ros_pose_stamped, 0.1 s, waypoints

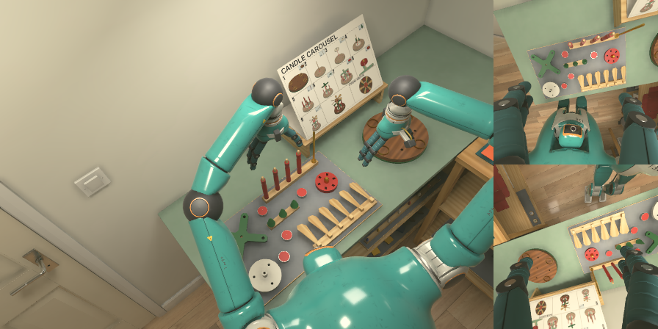R 331 -303 369, 1 1 -100, 1 100 1, 126, tips 0 -75 146, 12 74 147, -12 74 147. L 440 -9 415, 0 0 -100, 0 -100 0, 126, tips 0 75 145, 12 -74 147, -12 -74 147. Base. Camera -161 193 1286, 56 -11 -82, -38 -92 -14
right_pose: {position: {x: 0.3311, y: -0.3027, z: 0.3692}, orientation: {x: 0.006, y: 1.000, z: 0.005, w: 0.007}}
right_gripper: {position: 0.1261}
right_thumb: {thumb_x: 0.0000, thumb_y: -0.0749, thumb_z: 0.1456}
right_index: {index_x: 0.0115, index_y: 0.0736, index_z: 0.1467}
right_middle: {middle_x: -0.0115, middle_y: 0.0736, middle_z: 0.1467}
left_pose: {position: {x: 0.4396, y: -0.0091, z: 0.4148}, orientation: {x: 1.000, y: 0.000, z: 0.000, w: 0.000}}
left_gripper: {position: 0.1261}
left_thumb: {thumb_x: 0.0000, thumb_y: 0.0751, thumb_z: 0.1454}
left_index: {index_x: 0.0115, index_y: -0.0740, index_z: 0.1466}
left_middle: {middle_x: -0.0115, middle_y: -0.0740, middle_z: 0.1466}
base: {forward: 0.0000, left: 0.0000, turn_left: 0.000}

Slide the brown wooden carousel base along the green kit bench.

right_pose: {position: {x: 0.3329, y: -0.3190, z: 0.3743}, orientation: {x: 0.000, y: 1.000, z: 0.000, w: 0.000}}
left_pose: {position: {x: 0.4396, y: -0.0091, z: 0.4152}, orientation: {x: 1.000, y: 0.000, z: 0.000, w: 0.000}}
base: {forward: -0.0001, left: -0.0003, turn_left: 0.001}
